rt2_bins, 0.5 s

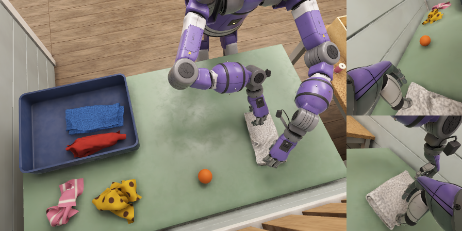R 475 -30 69, 0 0 -100, 98 18 0, 40, tips 15 19 124, 21 74 125, 4 74 125, -12 75 122. L 659 -41 73, 0 0 -100, -71 70 0, 39, tips 15 -20 124, 21 -74 126, 4 -74 125, -12 -75 121. Base. Camera 759 -491 1040, -36 10 -93, 25 97 1

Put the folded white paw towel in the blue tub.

0 135 137 108 128 129 114 147 128 128 128 128 128 128 128 128 128 128 128 128 123 132 106 128 128 84 150 128 128 128 128 128 128 128 128 128 128 128 128 128 128 128
